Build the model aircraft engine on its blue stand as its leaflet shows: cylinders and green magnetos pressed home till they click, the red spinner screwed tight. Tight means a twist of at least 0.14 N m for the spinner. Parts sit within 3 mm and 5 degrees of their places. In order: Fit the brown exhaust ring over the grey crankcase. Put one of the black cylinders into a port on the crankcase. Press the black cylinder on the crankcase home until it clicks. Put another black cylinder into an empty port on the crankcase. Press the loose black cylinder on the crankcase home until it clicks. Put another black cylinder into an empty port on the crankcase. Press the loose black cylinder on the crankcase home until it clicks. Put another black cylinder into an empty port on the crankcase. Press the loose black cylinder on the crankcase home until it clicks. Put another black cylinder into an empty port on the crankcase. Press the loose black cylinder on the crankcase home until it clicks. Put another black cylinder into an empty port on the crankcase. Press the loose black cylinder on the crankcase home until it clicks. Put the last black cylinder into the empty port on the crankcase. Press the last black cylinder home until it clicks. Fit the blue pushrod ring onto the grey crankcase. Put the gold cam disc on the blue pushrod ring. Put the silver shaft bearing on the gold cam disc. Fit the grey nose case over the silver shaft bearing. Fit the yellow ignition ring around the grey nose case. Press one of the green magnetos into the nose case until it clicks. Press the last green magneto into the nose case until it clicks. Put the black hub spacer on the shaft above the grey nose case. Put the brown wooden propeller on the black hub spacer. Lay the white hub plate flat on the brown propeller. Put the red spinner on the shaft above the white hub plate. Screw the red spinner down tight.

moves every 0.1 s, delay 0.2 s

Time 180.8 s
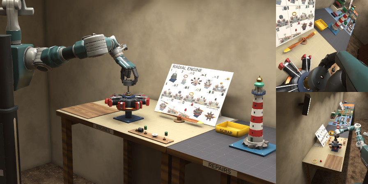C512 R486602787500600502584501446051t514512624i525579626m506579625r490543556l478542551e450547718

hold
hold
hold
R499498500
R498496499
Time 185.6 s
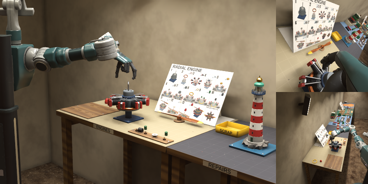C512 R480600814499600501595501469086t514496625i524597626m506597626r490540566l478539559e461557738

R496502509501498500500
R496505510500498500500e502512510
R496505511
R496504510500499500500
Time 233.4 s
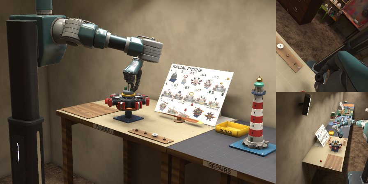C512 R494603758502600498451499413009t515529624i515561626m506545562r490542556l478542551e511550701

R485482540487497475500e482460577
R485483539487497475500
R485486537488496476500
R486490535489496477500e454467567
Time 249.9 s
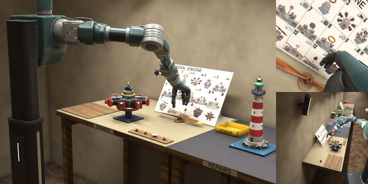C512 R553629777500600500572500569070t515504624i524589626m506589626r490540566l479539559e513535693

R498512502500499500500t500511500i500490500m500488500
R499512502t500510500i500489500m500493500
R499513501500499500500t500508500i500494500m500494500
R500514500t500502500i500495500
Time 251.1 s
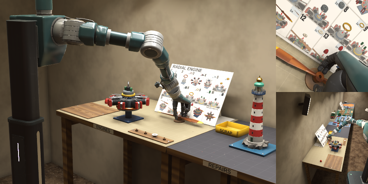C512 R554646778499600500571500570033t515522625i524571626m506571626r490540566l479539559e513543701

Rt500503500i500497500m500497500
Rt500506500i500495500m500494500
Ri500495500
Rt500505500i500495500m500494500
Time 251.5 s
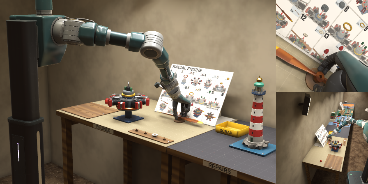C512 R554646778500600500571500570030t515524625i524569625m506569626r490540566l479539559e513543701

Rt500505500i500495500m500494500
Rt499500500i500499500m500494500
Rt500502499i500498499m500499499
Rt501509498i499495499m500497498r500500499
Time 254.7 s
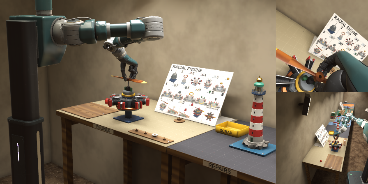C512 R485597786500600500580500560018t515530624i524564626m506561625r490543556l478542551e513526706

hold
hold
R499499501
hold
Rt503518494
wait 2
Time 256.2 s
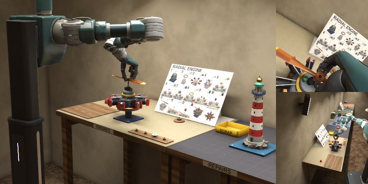C512 R485597786498600503581499559017t516530624i524564626m506561625r490543556l478542551e514527705

R498503500
R498503500
R499503499
hold
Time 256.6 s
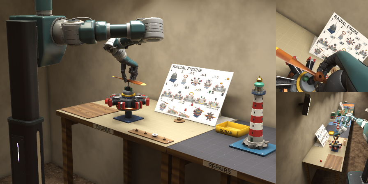C512 R485598786498600503581499559017t516530624i524564626m506561625r490543556l478542551e514528705

hold
R498499500
hold
R498502500
R498508500
R498512500t501517495i498488496m499494498
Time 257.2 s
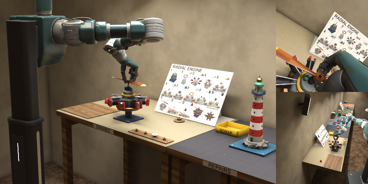C512 R485600786498600503581499559017t516530624i524564626m506561625r490543556l478542551e514528705

R499512499
R499509499500497500500
R498505500501493500500
R498502500501491500500
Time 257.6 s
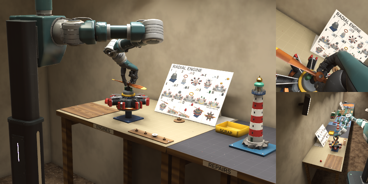C512 R485604786498600503581499559017t515530624i524564626m506561625r490543556l478542551e514530706

R499501499500491500500
R499501499500494500500
hold
hold
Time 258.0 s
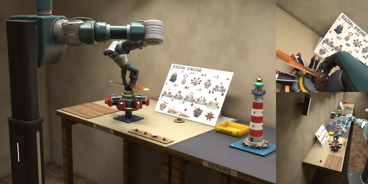C512 R485605786498600504574499567017t515530624i524564626m505560625r490543556l478542551e514530703

Rt502513496i499491497m500496498
Rt501505499i500497499m500499499
Rt500499500i500501500m500501500
Rt500499500i499501500m500501500
Rt500498500i499502500m500502500
R498500500t500498500i500502500m500503500
Rt500495500i500505500m500508500r500499501l500499501
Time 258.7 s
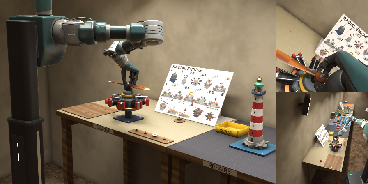C512 R486605786498600504572499570020t515528624i524566626m505561625r490543556l478542551e514530702

Rt500496500i500504500r500499502l500499504
Ri500502500m501504500r500498506l500499503
Rr500499504l501499505
Rr500499507l501499504
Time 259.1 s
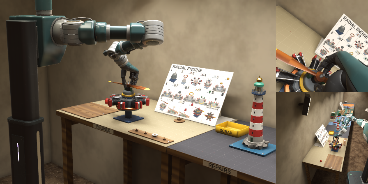C512 R485606786498600504572499569030t515524625i524570626m505569625r490542557l478541553e514530702

Rl501499504
Rr500499503l500500502
Rr500500501l500500501
Rr500500501l500500501
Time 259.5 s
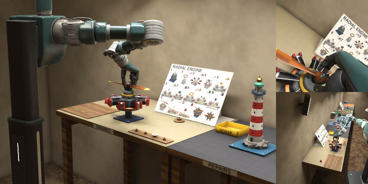C512 R485606786498600504572499569032t515523624i524570626m506569625r490540565l479539558e514530702

R499498500t500498500i500502499m500503500
R499490500t500497500i500503499m500504500
R499479498
R501468493499505500500i500501500
R504464485499512500500
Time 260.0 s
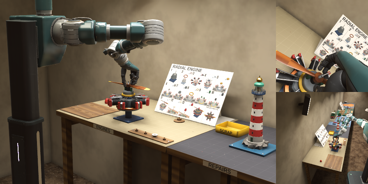C512 R486604786498600504572499569035t515522624i524572625m506572625r490540566l478539560e514530702

R508478474500523499500e499491488
R512497463499532499500
R515508458499536499500
R516510457499537499500
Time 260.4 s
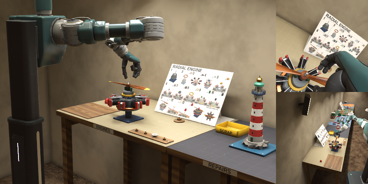C512 R489592778499600504587499550038t514521624i524573625m506573625r490540566l479539560e513526697

R516510457499537500500
R515510457499537500500
R515509457498537500500
R516510456498537500500
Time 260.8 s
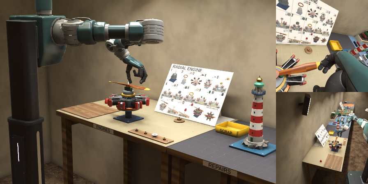C512 R496596760500600503600500498038t514521624i524573625m506573625r490540566l479539560e513528692

R516510456499537500500
R516510457499537499500
R515509457499536500500
R515510458499536500500
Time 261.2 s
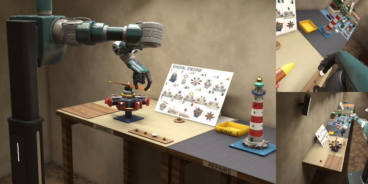C512 R503600744501600502588501452038t514521624i524573625m506573625r490540566l479539560e512531682

R515514457499536500500
R515519458499536500500
R515530459499535501500
R514540463500532501500
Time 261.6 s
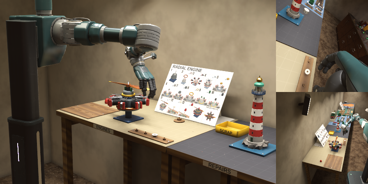C512 R511606723501600501545500411038t514521624i524573625m506573625r490540566l479539560e508533671

R510547472500523500500
R505548482500515499500
R501539491500507500500
R500526497500502500500e507503515
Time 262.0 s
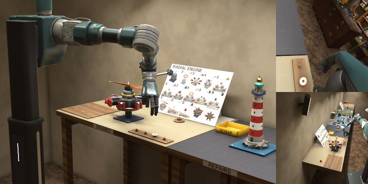C512 R517624709500600500505500400038t515521624i524573625m506573625r490540566l479539560e506534666

R499512499
R499503500
R498500499500500500500
hold
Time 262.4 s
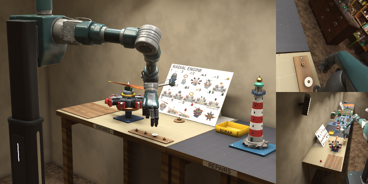C512 R518634708500600500501500400038t514521624i524573625m506573625r490540566l479539560e508535672

hold
Rt500496501i499505502m500496498
Rt500487501i497516502m499483487
Rt500476500i495525500m499472468
Rt501473498i494525497m500478459
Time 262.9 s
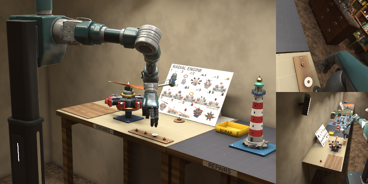C512 R518634708500600500501500400041t514518625i523577626m506570623r490540566l479539560e508535672

Rt501481497i494516496m501490467
Rm501497486
Ri498502499m500499494
Rm500500497
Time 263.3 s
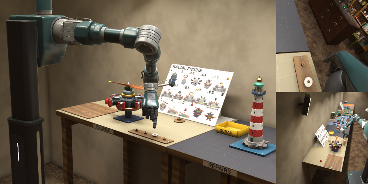C512 R518634708500600500501500400069t515490623i516605624m506544578r490540566l479539560e508535672

Rt500499500
Rt500501501i500497501
R499501500t500513502i500487502
R499504500t500516500i500483498
R499506500t500511501i500486495
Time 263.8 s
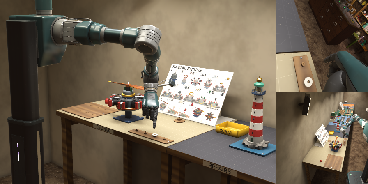C512 R518634708500600500501500400072t515488623i515606623m506543575r490540566l479539560e508535672

R500507500t500506500i500489487
R500507500i501488486
R499507500t500500497i501489489
R499507500t500504493i500497495
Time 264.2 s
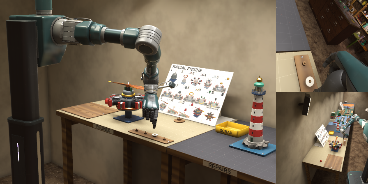C512 R518637708500600500501500400045t515504626i515584618m506543575r490540566l479539560e509536673

R499507500t501510486i501498499
R499508500t501511484i500499500
R500508500t500510488i500498500
R500512500t499499502i500497500m500500499
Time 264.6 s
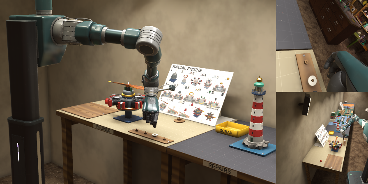C512 R518640708499600500501500400035t516510618i516575607m506543575r490540566l479539560e509537676

R499517499t500502501i501495499m500500497r500500498l500500498
R499520500500500499500t500502498i500499500m500500499r499500500l501500500
R499519500t500507495i500498499m500500499r500500499l501500499
R499513500t501508496i501495498m500500497r500500497l500500497
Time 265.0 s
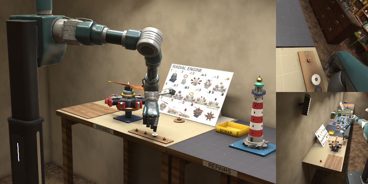C512 R519646709499600500501500400026t516516611i517571607m506543573r490540566l478539559e510539679

R498505499t501500499i500503500m500500501r500500501l500500501
Rr500500502l500500502
Rt500497501m500500503l500500502
Ri500500501
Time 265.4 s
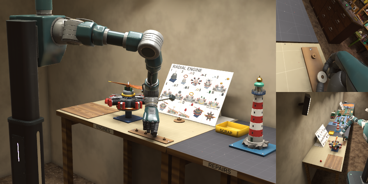C512 R519652709500600500501500400017t517524606i517568606m506543571r490540564l479539558e511541683

Rt500505500i500496501
hold
Ri500495500
Ri501495500
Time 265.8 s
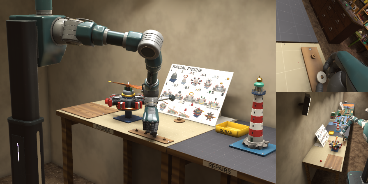C512 R519652709500600500501500400019t517523606i517571608m506543574r490540566l478539560e511541683

Rt501501500i501495500
Rt501502500i501495500
Rt500499500i500499499
Rt499502499i500498498m500500498r500500498l501500499
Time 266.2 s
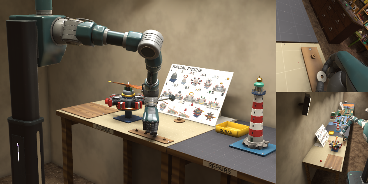C512 R519652709500600500501500400014t517526606i518565608m506543574r490540566l478539560e511541683

Rt499504499i500496498m500500497r500500497l501500497
Rt500504499m500500497r500500497
R499495499m500500497r500500497l501500497
R499488499m500500497r500500497
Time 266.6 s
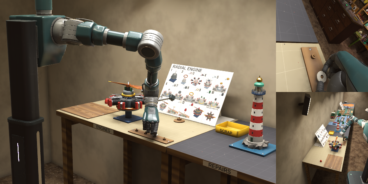C512 R519652709500600500501500400013t517527606i518565607m506543572r490540564l479539558e511541683

R499478500500501500500i501495499m500500497r500500497l500500498
R499469501i500497499m500500497r500501497l500501498
R497459503500501500500t500500499
R495448508500502500500t500501499r500501499
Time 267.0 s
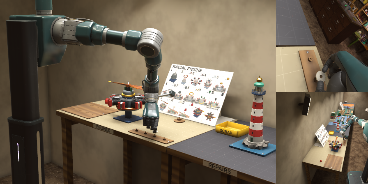C512 R519645709500600500500500400012t517527607i517565608m506544568r490540560l479539555e510539680

R493443515500504500500
R489444523499507500500t500502499
R486450533499509500500i501496498m500501499r499501499l500501499
R482457542500511500500t500503498i501495498m500501498
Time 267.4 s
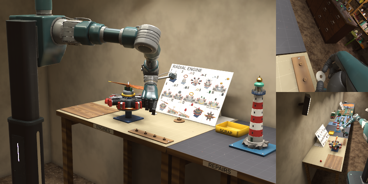C512 R517623713500600500496500400012t517527607i517565608m506543567r490541559l479540554e508534670

R479466549500514500500m500501498r500501498l500501498
R477474553499515500500m500501498r500501498
R476481556500516500500m500500498e511496549
R475486557500516500500e508494551
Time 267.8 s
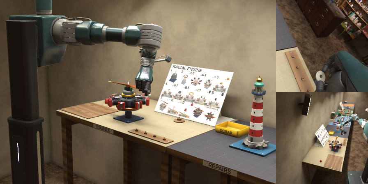C512 R510607728500600500481500402012t518528607i518565608m506545565r490542558l478541552e510533679

R475489557500516500500
R475491557500516500500
R475491556501517500500
R475491556501517499500
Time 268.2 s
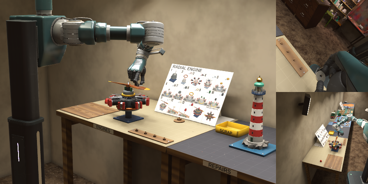C512 R499600756500600499456499410012t518528607i518565608m506545563r490542557l478541551e514531701

R476493554501516499500
R477496550501514500500
R483503536501510500500
R491512519501506500500
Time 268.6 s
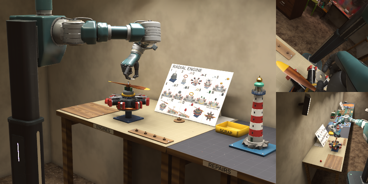C512 R488597779500600499435500424012t518528607i518565608m506545563r490542557l478541551e511532721

R496513506
R498507500t499501499i501496498
Rt499500499i501497499m500500502r500500501l500500501
Rm500500503r500499502l500499502
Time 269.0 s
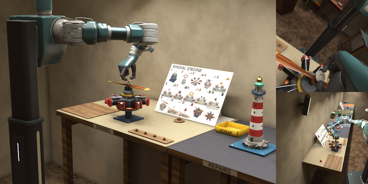C512 R485601787500600500429499429012t518528607i518565608m506545563r490542557l478541551e509534730

Rm500499504r500499503
Rl501499502
R498500501501500502500
hold
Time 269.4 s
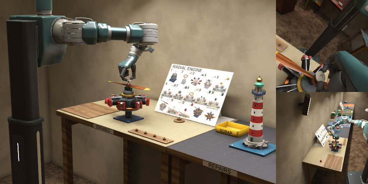C512 R485601787500600500430500429012t517527606i518565608m506544567r490541559l478541553e509534730

R497500501501500502500
R497500500500500502500
R498502500
R498502500
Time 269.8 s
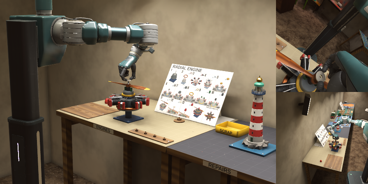C512 R484601788497600501430499429012t517527606i518565608m506544567r490541560l479540554e509535730

R498502500
R498502499
R499502499
R499502499t500502500i500497499m500500501
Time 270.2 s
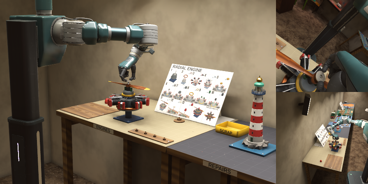C512 R484602788496600501430498429012t517527606i518564608m506544567r490541560l479540554e508536731

hold
R499501499
hold
hold
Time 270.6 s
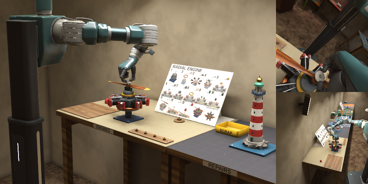C512 R484603788496600501430498429012t517527607i518564608m506544568r490541560l479540554e508536731

hold
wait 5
R498497499
R498494499
R498494499500500499500
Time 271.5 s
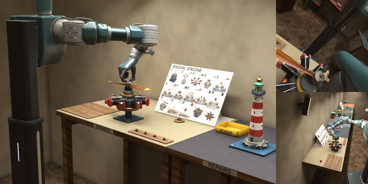C512 R484603788496600501430498429012t517527607i518564608m506544568r490541560l479540554e508536731

R497496500499500497500
R497498500498500497500e498494506
R497500500499500498500e499496503
R498502500t501503498i501496499
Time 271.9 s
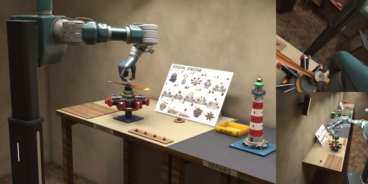C512 R484602788498600500430499429012t517527607i518564608m506544568r490541560l479540554e508535731

R499500499
R499499499
R498499499
Rt500502500i500497499
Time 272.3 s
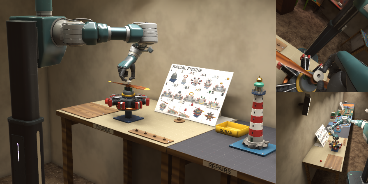C512 R484602788500600499429499429011t517528606i518564609m506544568r490541560l479540554e508534732

Rm500500499
hold
Rt500502500i500498500
Ri500497500
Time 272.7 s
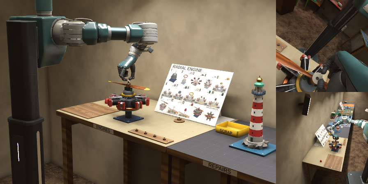C512 R484602788500600499429499429005t517531605i519559607m506544568r490541560l479540554e508534732

Rt500501501i500499501m500500507r500499506l500499505
Rt500504501i500496501
Rt500504501i500496501
Rt500504500i501495500
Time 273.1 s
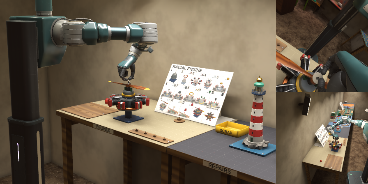C512 R484602788500600499429499429002t517533606i519557607m506543569r490541562l479540556e508534732

Rt500499499i500499499
Rt500499499i500500499
R498499499t500501500i500501500
Rt500500501i500502501
